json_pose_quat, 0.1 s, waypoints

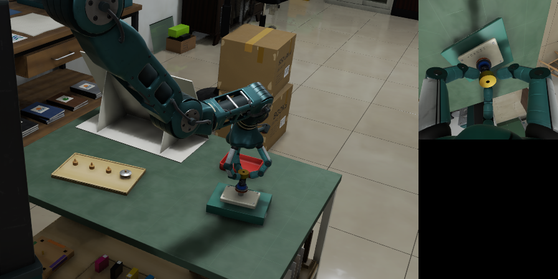R 560 74 104, -8 -20 -98, -33 -92 21, 35, tips 0 -26 136, 22 13 136, -22 13 137. Base. Camera -297 -812 871, 56 68 -47, 80 -60 7
{"arm": {"position": [0.560, 0.074, 0.104], "rotation": [0.106, 0.979, -0.172, -0.021], "gripper": 0.035, "thumb": [0.000, -0.026, 0.136], "index": [0.022, 0.013, 0.136], "middle": [-0.022, 0.013, 0.137]}, "base": [0.000, 0.000, 0.000]}

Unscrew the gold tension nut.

{"arm": {"position": [0.557, 0.075, 0.104], "rotation": [0.104, 0.943, -0.316, -0.032], "thumb": [0.000, -0.025, 0.136], "index": [0.021, 0.013, 0.136], "middle": [-0.022, 0.013, 0.136]}, "base": [0.000, 0.000, 0.001]}
